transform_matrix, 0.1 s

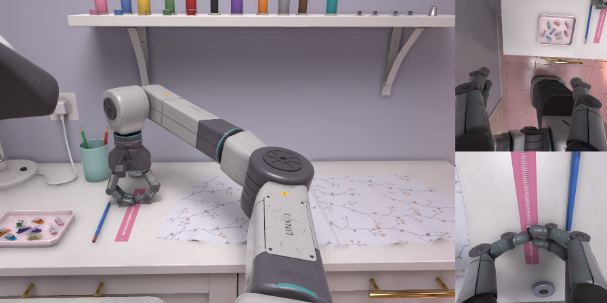R 738 -17 2, 0 2 -100, -1 100 2, 1, tips 0 -11 130, 12 6 130, -12 8 132. L 488 271 256, 18 0 -98, 0 -100 0, 126, tips 0 75 145, 12 -74 147, -12 -74 147. Camera 13 -216 433, 92 -2 -38, -2 -100 0
right matrix: -1.000 -0.008 0.000 0.738 -0.008 1.000 0.015 -0.017 0.000 0.015 -1.000 0.002; gripper: 0.001; thumb: 0.000 -0.011 0.130; index: 0.012 0.006 0.130; middle: -0.012 0.008 0.132
left matrix: 0.984 -0.001 0.176 0.488 0.000 -1.000 -0.005 0.271 0.176 0.005 -0.984 0.256; gripper: 0.126; thumb: 0.000 0.075 0.145; index: 0.012 -0.074 0.147; middle: -0.012 -0.074 0.147

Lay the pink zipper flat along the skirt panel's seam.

right matrix: -1.000 -0.007 0.000 0.738 -0.007 1.000 0.015 -0.017 0.000 0.015 -1.000 0.002; gripper: 0.003; thumb: 0.000 -0.013 0.130; index: 0.012 0.007 0.130; middle: -0.012 0.010 0.132
left matrix: 0.984 -0.001 0.175 0.488 0.000 -1.000 -0.003 0.271 0.175 0.003 -0.984 0.256
